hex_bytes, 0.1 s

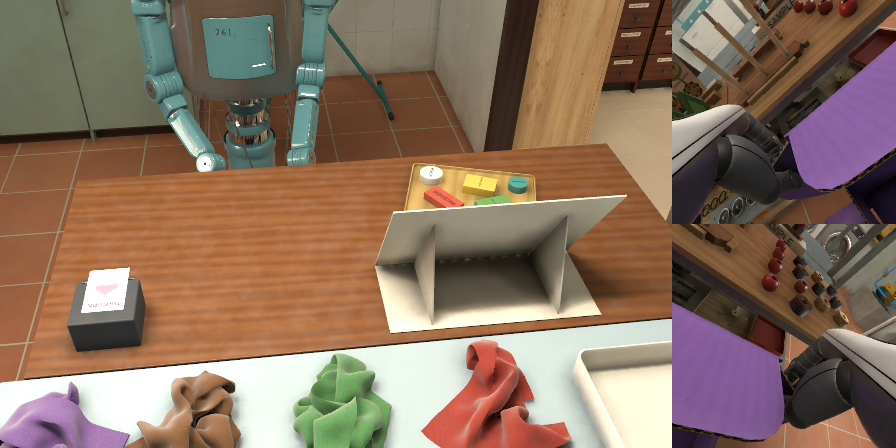R -376 1378 1615, 0 100 0, -21 0 -98, 0, tips 16 38 124, 21 50 125, 2 49 125. L -102 1379 1641, 0 100 0, -17 0 98, 0, tips 14 -39 124, 21 -50 125, 3 -51 125. Base. Camera 1866, 0 63 77, 100 0 0

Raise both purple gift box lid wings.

800800800800800800FF38008008008008008007FA823811800800800800800800FFF8008008007FA80E7F5800800800800800800
